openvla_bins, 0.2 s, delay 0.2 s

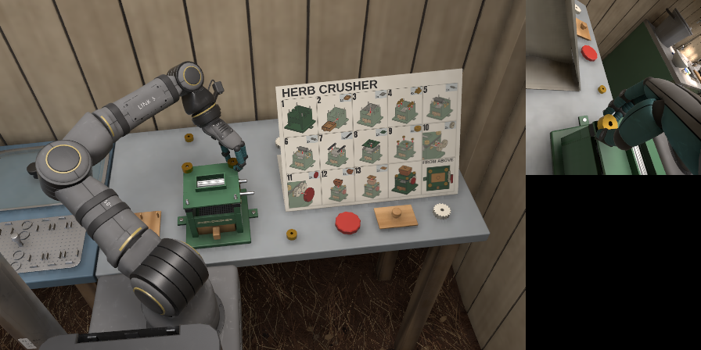R -66 -31 1123, 6 67 74, 73 48 -49, 17, tips 11 23 104, 18 52 104, 4 54 104. Base. Camera 956, -5 -66 -75

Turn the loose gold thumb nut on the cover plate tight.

128 128 127 128 123 122 52 127 119 130 129 131 128 128 130 128 128 128 128
